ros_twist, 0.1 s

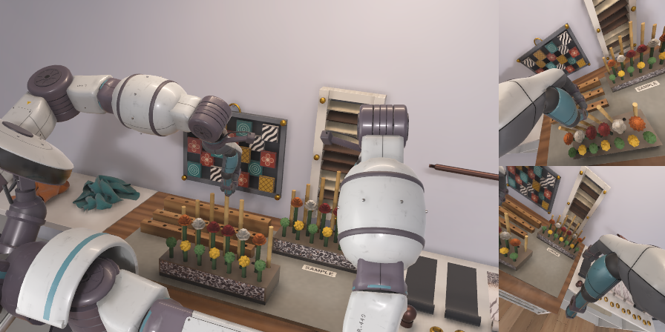R 488 -627 370, 0 0 -100, 100 0 0, 119, tips 21 -14 152, 30 130 154, 6 130 155. L 624 -254 282, -2 -2 -100, -99 -16 3, 0, tips 23 -50 151, 30 -67 151, 5 -70 149. Base. Camera -540 -725 860, 87 31 -38, 36 -93 5

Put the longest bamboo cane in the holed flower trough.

right_twist: {linear: {x: 0.000, y: 0.000, z: 0.000}, angular: {x: 0.00, y: 0.00, z: 0.00}}
right_gripper: {position: 0.119}
right_thumb: {thumb_x: 0.000, thumb_y: 0.000, thumb_z: 0.000}
right_index: {index_x: 0.000, index_y: 0.000, index_z: 0.000}
right_middle: {middle_x: 0.000, middle_y: 0.000, middle_z: 0.000}
left_twist: {linear: {x: 0.002, y: -0.003, z: -0.028}, angular: {x: 0.00, y: 0.00, z: 0.00}}
left_gripper: {position: 0.000}
left_thumb: {thumb_x: 0.000, thumb_y: 0.000, thumb_z: 0.000}
left_index: {index_x: 0.000, index_y: 0.000, index_z: 0.000}
left_middle: {middle_x: 0.000, middle_y: 0.000, middle_z: 0.000}
cmd_vel: {linear: {x: 0.000, y: 0.000}, angular: {z: 0.00}}
